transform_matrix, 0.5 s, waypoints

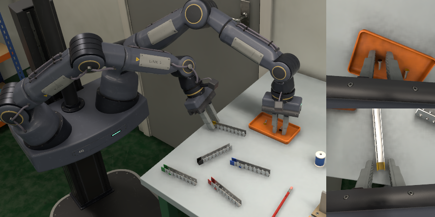R 412 313 17, 40 18 -90, 40 -92 0, 26. L 582 444 18, 4 -7 -100, -87 -49 0, 19. Camera 1279 -368 945, -69 40 -61, 57 81 -12
right matrix: 0.826 0.398 0.399 0.412 0.357 -0.917 0.177 0.313 0.437 -0.004 -0.900 0.017; gripper: 0.026
left matrix: 0.490 -0.870 0.041 0.582 -0.867 -0.492 -0.075 0.444 0.085 0.001 -0.996 0.018; gripper: 0.019

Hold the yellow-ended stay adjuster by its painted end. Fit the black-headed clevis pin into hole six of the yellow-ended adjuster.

right matrix: 0.826 0.398 0.400 0.412 0.356 -0.917 0.178 0.313 0.438 -0.004 -0.899 0.017; gripper: 0.000
left matrix: 0.490 -0.871 0.041 0.583 -0.867 -0.492 -0.074 0.444 0.085 0.000 -0.996 0.021; gripper: 0.000
